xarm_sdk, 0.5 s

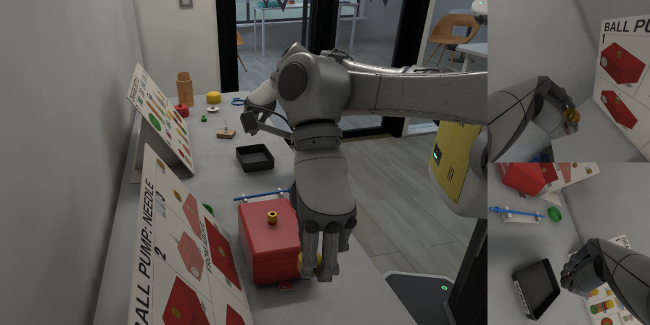R 635 -116 125, 28 -23 -93, 64 77 0, 2, tips 17 41 134, 26 57 135, 7 60 135, -11 47 60. L 471 498 204, 0 0 -100, 26 -97 0, 24, tips 15 -29 134, 26 -69 135, 7 -69 135, -11 -46 60. Base. Camera 490 853 546, 16 -86 -48, -99 -17 -3
right.set_servo_cartesian([634.7, -115.6, 124.8, 179.7, 21.5, 140.1])
right.set_gripper_position(16)
right.move_thumb(16.9, 40.7, 133.9)
right.move_index(25.5, 57.3, 135.3)
right.move_middle(6.9, 60.2, 135.1)
right.move_ring(-11.0, 46.5, 60.4)
left.set_servo_cartesian([470.9, 498.0, 204.3, 179.9, 0.1, 15.0])
left.set_gripper_position(195)
left.move_thumb(15.0, -29.1, 134.4)
left.move_index(26.0, -68.9, 135.5)
left.move_middle(6.7, -69.4, 135.2)
left.move_ring(-11.1, -46.2, 60.1)
base.move(0.0, 0.0, 0.0)

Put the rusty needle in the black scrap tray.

right.set_servo_cartesian([636.3, -123.5, 110.0, 179.9, 22.1, 139.6])
right.set_gripper_position(0)
right.move_thumb(16.9, 51.2, 130.9)
right.move_index(24.5, 52.3, 134.3)
right.move_middle(6.6, 55.1, 132.9)
left.set_servo_cartesian([471.1, 498.2, 204.3, 180.0, 0.1, 15.0])
left.set_gripper_position(74)
left.move_thumb(15.9, -42.4, 130.9)
left.move_index(24.5, -60.9, 133.0)
left.move_middle(6.6, -65.0, 134.1)
left.move_ring(-11.1, -45.4, 60.6)
